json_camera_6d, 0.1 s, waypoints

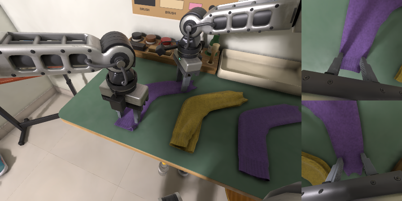R 113 -63 535, 0 67 74, -22 -73 65, 45. L -65 46 436, 0 67 74, 93 27 -24, 44. Base. Head -15 48. Camera 1150, 0 -67 -74
{"right": {"position": [0.113, -0.063, 0.535], "rotation": [-0.976, 0.163, -0.148, -0.220, -0.727, 0.651], "gripper": 0.045}, "left": {"position": [-0.065, 0.046, 0.436], "rotation": [0.365, -0.693, 0.622, 0.931, 0.272, -0.244], "gripper": 0.044}, "base": [0.000, 0.000, 0.000], "head": [-0.261, 0.839]}

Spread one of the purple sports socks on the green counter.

{"right": {"position": [0.113, -0.061, 0.537], "rotation": [-0.975, 0.168, -0.148, -0.224, -0.722, 0.654], "gripper": 0.042}, "left": {"position": [-0.065, 0.047, 0.437], "rotation": [0.360, -0.694, 0.624, 0.933, 0.266, -0.243], "gripper": 0.042}, "base": [0.000, 0.000, 0.000], "head": [-0.273, 0.835]}
